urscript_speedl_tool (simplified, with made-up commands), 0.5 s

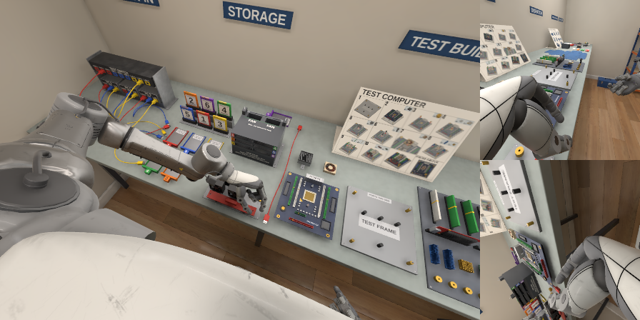R 276 666 10, -43 -31 85, 22 87 44, 9, tips 16 33 135, 16 68 135, 7 47 80, -11 44 71. L 51 636 246, 22 76 -61, -97 13 -20, 12, tips 15 -30 134, 16 -70 136, 7 -47 81, -11 -44 72. Base. Head 22 55. Camera 755, 0 82 57, 100 0 0

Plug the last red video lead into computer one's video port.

right: speedl(in_tool([0.001, 0.001, 0.000, 0.00, 0.00, 0.00]), a=5)
right: rq_move(234)
right: set_thumb([0.000, 0.000, 0.000])
right: set_index([0.000, 0.000, 0.000])
right: set_middle([0.000, 0.000, 0.000])
right: set_ring([0.000, 0.000, 0.000])
left: speedl(in_tool([-0.046, -0.044, 0.041, -0.30, -0.45, 0.43]), a=5)
left: rq_move(226)
left: set_thumb([0.000, 0.000, 0.000])
left: set_index([0.000, 0.000, 0.000])
left: set_middle([0.000, 0.000, 0.000])
left: set_ring([0.000, 0.000, 0.000])
set_base([0.000, 0.000, 0.000])
set_head([0.00, 0.00])
